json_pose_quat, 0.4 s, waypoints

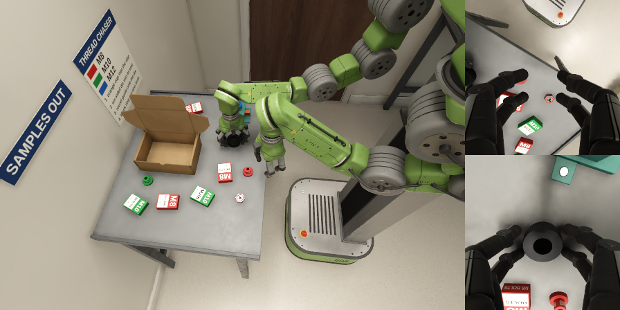R 522 -50 868, 0 0 -100, -96 -28 0, 54, tips 19 -35 147, 18 35 146, -18 35 147, -18 -35 146. L 380 115 985, 0 0 -100, -50 86 0, 38, tips 18 27 146, 18 -27 146, -18 -28 147, -18 28 147. Camera 394 525 1703, 13 -51 -85, -99 -13 -7
{"right": {"position": [0.522, -0.050, 0.868], "rotation": [0.001, 0.800, -0.599, 0.001], "gripper": 0.054, "thumb": [0.019, -0.035, 0.147], "index": [0.018, 0.035, 0.146], "middle": [-0.018, 0.035, 0.147], "ring": [-0.018, -0.035, 0.146]}, "left": {"position": [0.380, 0.115, 0.985], "rotation": [0.000, 0.261, -0.965, 0.001], "gripper": 0.038, "thumb": [0.018, 0.027, 0.146], "index": [0.018, -0.027, 0.146], "middle": [-0.018, -0.028, 0.147], "ring": [-0.018, 0.028, 0.147]}}

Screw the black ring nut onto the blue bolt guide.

{"right": {"gripper": 0.034, "thumb": [0.019, -0.023, 0.145], "index": [0.018, 0.020, 0.145], "middle": [-0.018, 0.020, 0.144], "ring": [-0.018, -0.020, 0.145]}}
